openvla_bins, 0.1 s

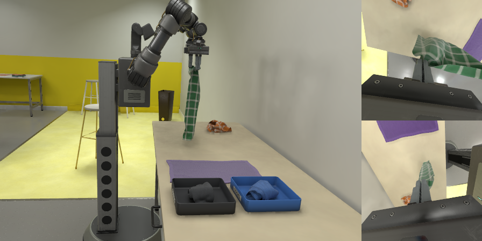R 97 -304 1681, -4 97 22, -99 -1 -15, 2. L 62 -360 1921, -5 97 22, 15 23 -96, 2. Base. Camera 1385, 5 -97 -22

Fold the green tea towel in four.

124 129 125 128 128 128 0 123 129 126 128 128 128 0 128 128 128
